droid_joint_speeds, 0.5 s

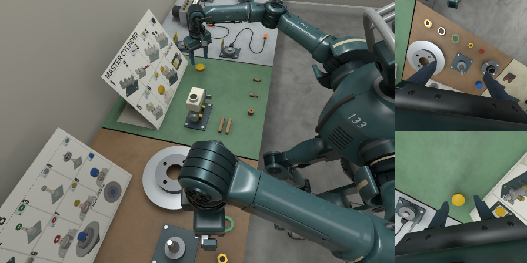R joints 102 52 -100 60 -83 94 -115, 551 -442 884, 0 0 -100, 84 54 0, 59. L joints 139 34 -124 61 -54 107 -160, 507 305 1110, 0 0 -100, 0 100 0, 110. Torso joints 253. Base. Camera 501 428 1593, 6 -55 -83, -100 -2 -6

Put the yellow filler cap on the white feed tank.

[-0.12, 0.04, -0.01, -0.08, -0.02, -0.11, -0.31, 0.46, 0.00, 0.00, 0.00, 0.00, 0.00, 0.00, 0.00, 0.00, 0.000, 0.000, 0.000, 0.000]
